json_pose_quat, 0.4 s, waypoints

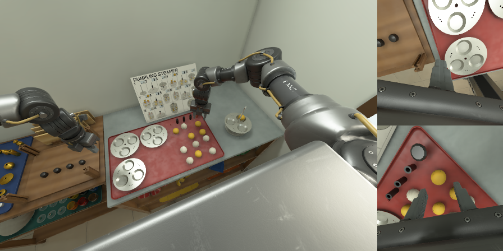R 584 -287 97, 6 -2 -100, -58 -82 -2, 52. L 520 267 187, 0 0 -100, -50 -87 0, 0. Base. Head -22 54. Camera 117 -27 746, 54 -22 -81, -37 -93 0
{"right": {"position": [0.584, -0.287, 0.097], "rotation": [0.002, 0.953, -0.302, 0.034], "gripper": 0.052}, "left": {"position": [0.520, 0.267, 0.187], "rotation": [0.001, -0.966, 0.258, 0.002], "gripper": 0.000}, "base": [0.000, 0.000, 0.000], "head": [-0.382, 0.948]}

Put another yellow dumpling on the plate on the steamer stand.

{"right": {"position": [0.591, -0.136, 0.072], "rotation": [0.025, 0.961, -0.259, 0.097]}, "left": {"position": [0.521, 0.267, 0.187]}, "head": [-0.383, 0.948]}
